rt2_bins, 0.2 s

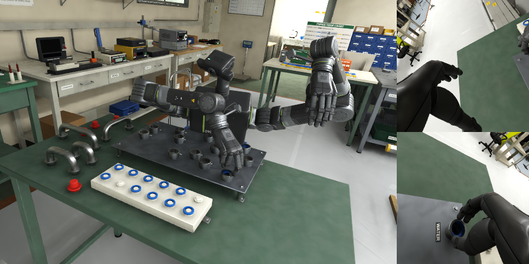R 564 89 943, 0 0 -100, 69 72 0, 33, tips 15 23 124, 24 69 125, 6 71 126, -10 43 56, -22 42 51. L 473 316 1134, 0 0 -100, -100 0 0, 96, tips 15 12 123, 21 -106 124, 4 -106 125, -13 -107 122, -28 -104 102. Base. Camera 1306 93 1411, -89 -14 -43, -19 98 8

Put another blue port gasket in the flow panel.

0 130 127 134 128 128 127 143 128 127 128 128 130 128 128 130 128 128 127 131 128 127 131 128 128 128 128 128 128 0 128 128 128 128 128 128 128 128 128 128 128 128 128 128 128 128 128 128
